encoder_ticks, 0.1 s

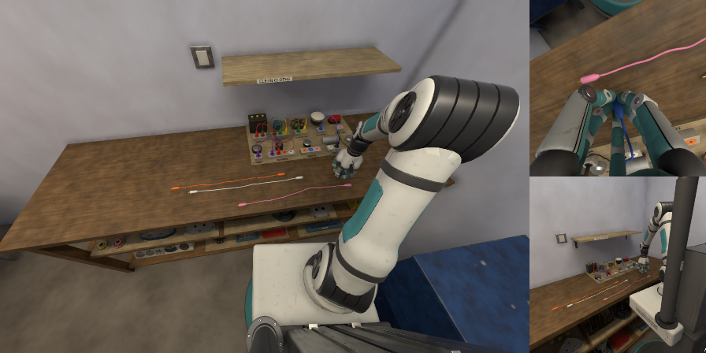R joints 24 21 115 2 43 -46, 501 -187 55, 3 1 -100, 94 35 3, 12, tips 0 -19 146, 12 -4 149, 7 9 148, -7 9 148, -12 -4 149. Torso joints 587. Base. Camera 15 184 723, 58 -2 -81, -3 -100 0
2318,2287,3356,2067,2534,1529,12,0,-19,146,12,-4,149,7,9,148,-7,9,148,-12,-4,149,587,0,0,2048

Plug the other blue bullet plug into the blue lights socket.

2318,2272,3352,2067,2553,1530,0,0,-5,139,-13,4,132,-6,-8,133,5,-8,133,15,5,131,587,0,0,2048
